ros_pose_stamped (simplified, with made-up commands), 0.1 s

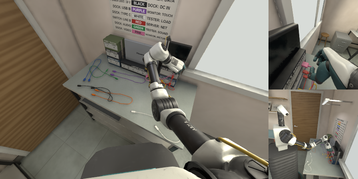R 588 -349 1024, 38 -31 -87, -58 -81 4, 10, tips 17 29 107, 18 65 108, 6 43 74, -10 40 66, -21 39 59. Base. Head -6 51. Camera 75 -12 1492, 62 -7 -78, -11 -99 0
pose: {position: {x: 0.5884, y: -0.3488, z: 1.0241}, orientation: {x: 0.923, y: -0.289, z: 0.236, w: 0.096}}
gripper: {position: 0.0104}
thumb: {thumb_x: 0.0172, thumb_y: 0.0286, thumb_z: 0.1067}
index: {index_x: 0.0177, index_y: 0.0649, index_z: 0.1078}
middle: {middle_x: 0.0063, middle_y: 0.0430, middle_z: 0.0735}
ring: {ring_x: -0.0099, ring_y: 0.0402, ring_z: 0.0658}
little: {little_x: -0.0213, little_y: 0.0395, little_z: 0.0590}
base: {forward: 0.0000, left: 0.0000, turn_left: 0.000}
head: {pan: -0.110, tilt: 0.886}

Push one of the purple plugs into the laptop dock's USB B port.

pose: {position: {x: 0.5683, y: -0.3353, z: 1.0386}, orientation: {x: 0.939, y: -0.239, z: 0.235, w: 0.077}}
gripper: {position: 0.0135}
thumb: {thumb_x: 0.0176, thumb_y: 0.0267, thumb_z: 0.1069}
index: {index_x: 0.0176, index_y: 0.0666, index_z: 0.1077}
middle: {middle_x: 0.0062, middle_y: 0.0439, middle_z: 0.0744}
little: {little_x: -0.0215, little_y: 0.0397, little_z: 0.0584}
base: {forward: 0.0001, left: -0.0001, turn_left: 0.000}
